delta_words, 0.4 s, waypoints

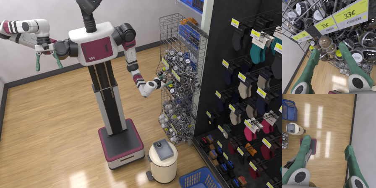R -538 609 890, 0 90 -44, -97 -10 -21, 100. L 107 1007 1205, 62 33 72, 66 29 -70, 59. Camera 1990, -6 69 73, 100 9 0

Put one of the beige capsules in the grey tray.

R right 0 L left 1 up 7 away 7 tipaway 7 cw 1 tipleft 1
